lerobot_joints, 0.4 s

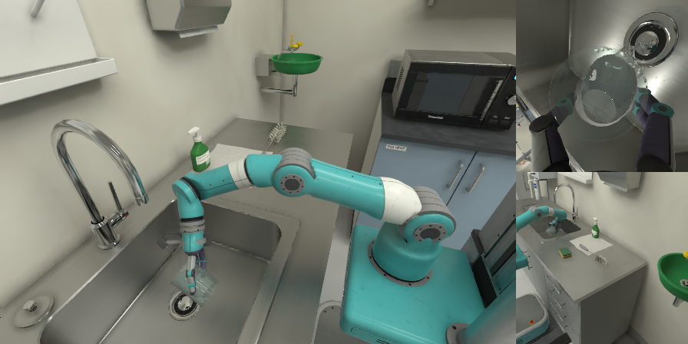R joints -13 66 48 7 95 37, 518 240 866, -28 52 -80, 35 -73 -59, 62, tips 0 -40 122, 10 37 123, -10 36 123. Torso joints 524. Camera 235 493 1429, 33 -76 -57, -92 -38 -2
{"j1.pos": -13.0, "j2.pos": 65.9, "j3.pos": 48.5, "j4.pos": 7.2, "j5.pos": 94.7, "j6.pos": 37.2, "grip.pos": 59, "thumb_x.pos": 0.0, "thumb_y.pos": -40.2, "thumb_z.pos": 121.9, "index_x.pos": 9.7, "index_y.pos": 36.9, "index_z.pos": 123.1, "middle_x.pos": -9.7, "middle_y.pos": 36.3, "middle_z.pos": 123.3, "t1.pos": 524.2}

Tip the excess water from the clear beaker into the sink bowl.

{"j1.pos": -13.2, "j2.pos": 62.7, "j3.pos": 54.0, "j4.pos": 9.5, "j5.pos": 89.4, "j6.pos": 36.8, "grip.pos": 45, "thumb_x.pos": 0.0, "thumb_y.pos": -15.8, "thumb_z.pos": 118.1, "index_x.pos": 9.7, "index_y.pos": 16.8, "index_z.pos": 120.2, "middle_x.pos": -9.7, "middle_y.pos": 16.3, "middle_z.pos": 120.3, "t1.pos": 524.3}
